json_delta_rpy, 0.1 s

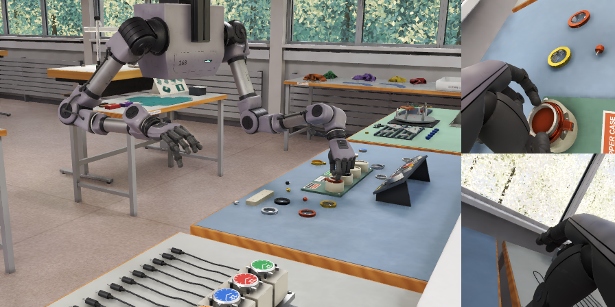R 363 -300 190, 61 13 -78, 79 -16 59, 96, tips 15 -12 123, 26 105 124, 5 106 125, -16 106 122, -40 102 103. L 549 215 46, 0 0 -100, -79 61 0, 21, tips 15 -21 108, 23 -71 110, 5 -44 66, -12 -41 60, -27 -39 54. Base. Camera 1444 -1272 563, -66 71 -24, 73 68 1

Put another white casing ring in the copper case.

{"left": {"position": {"x": 0.4, "y": -0.5, "z": -0.4}, "grip": 0.07}}
